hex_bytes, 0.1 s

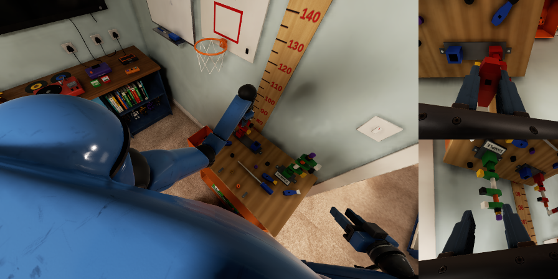R 474 565 44, 8 64 76, -99 0 11, 42. L 183 618 503, 11 99 13, -52 -5 85, 27. Base. Camera 1593, 0 85 53, 100 0 0

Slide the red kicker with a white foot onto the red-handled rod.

8008008008008008008D87AD8157C67F48168EBFF7800800800
